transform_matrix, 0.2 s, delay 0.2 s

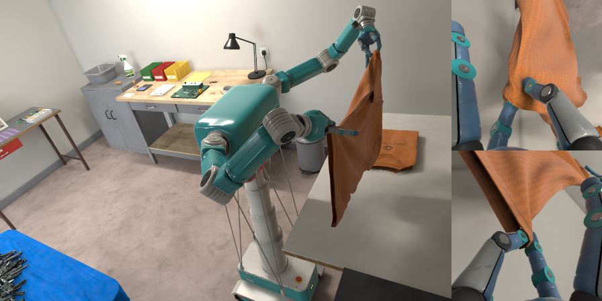R 505 -286 1489, 30 82 -48, 17 45 88, 0, tips 0 -2 123, 75 0 122, 0 4 127, -75 0 122. L 503 296 1468, 29 -80 -52, -91 -39 9, 0, tips 0 2 124, 82 0 119, 0 -11 126, -81 0 120. Base. Camera 759 -1075 2000, -54 65 -54, 84 50 -23
right matrix: -0.938 0.174 0.301 0.505 0.347 0.447 0.824 -0.286 0.009 0.877 -0.480 1.489; gripper: 0.000; thumb: 0.000 -0.002 0.123; index: 0.075 0.000 0.122; middle: 0.000 0.004 0.127; ring: -0.075 0.000 0.122
left matrix: 0.280 -0.914 0.292 0.503 -0.448 -0.394 -0.802 0.296 0.849 0.094 -0.520 1.468; gripper: 0.000; thumb: 0.000 0.002 0.124; index: 0.082 0.000 0.119; middle: 0.000 -0.011 0.126; ring: -0.081 0.000 0.120
base: 0.000 0.000 0.000

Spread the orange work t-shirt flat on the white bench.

right matrix: -0.937 0.175 0.301 0.470 0.348 0.447 0.824 -0.269 0.010 0.877 -0.480 1.512; thumb: 0.000 0.028 0.096; index: 0.076 0.000 0.122; middle: 0.000 -0.044 0.080; ring: -0.076 0.000 0.121
left matrix: 0.280 -0.914 0.293 0.468 -0.448 -0.394 -0.802 0.319 0.849 0.094 -0.520 1.463; thumb: 0.000 -0.031 0.095; index: 0.085 0.000 0.117; middle: 0.000 0.033 0.081; ring: -0.084 0.000 0.117
